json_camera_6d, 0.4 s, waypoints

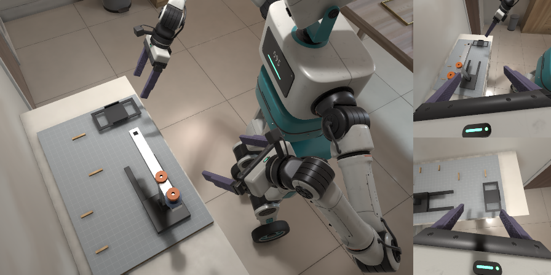R -226 -187 1154, -46 67 58, -32 -74 60, 108. L 50 49 825, -56 -10 82, 68 -62 39, 128. Base. Camera 1095, 6 -54 -84
{"right": {"position": [-0.226, -0.187, 1.154], "rotation": [-0.827, -0.091, -0.555, -0.320, -0.736, 0.597], "gripper": 0.108}, "left": {"position": [0.050, 0.049, 0.825], "rotation": [-0.474, -0.776, -0.417, 0.680, -0.623, 0.386], "gripper": 0.128}, "base": [0.000, 0.000, 0.000]}

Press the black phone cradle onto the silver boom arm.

{"right": {"position": [-0.292, -0.167, 1.233], "rotation": [-0.636, -0.012, -0.772, -0.519, -0.734, 0.439], "gripper": 0.108}, "left": {"position": [0.050, 0.049, 0.825], "rotation": [-0.474, -0.776, -0.416, 0.680, -0.623, 0.386], "gripper": 0.128}, "base": [0.000, 0.000, 0.000]}
